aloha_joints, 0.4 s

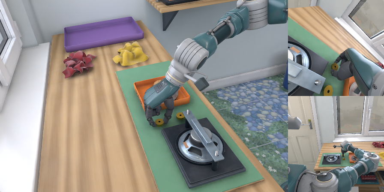R joints 75 43 -83 80 58 -54 38, 685 -182 23, 0 0 -100, 99 13 0, 10, tips 15 29 124, 15 64 125, 6 44 72, -10 41 64, -21 40 57. Torso joints 536. Camera 778 348 521, -8 -80 -59, -98 16 -8
[1.307, 0.753, -1.443, 1.402, 1.006, -0.939, 0.659, 0.11, 0.015, 0.029, 0.124, 0.015, 0.064, 0.125, 0.006, 0.044, 0.072, -0.010, 0.041, 0.064, -0.021, 0.040, 0.057, 0.536]

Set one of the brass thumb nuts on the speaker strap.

[1.385, 0.765, -1.453, 1.459, 1.061, -1.002, 0.652, 0.00, 0.017, 0.049, 0.118, 0.019, 0.043, 0.118, 0.006, 0.044, 0.067, -0.010, 0.041, 0.059, -0.020, 0.041, 0.055, 0.536]
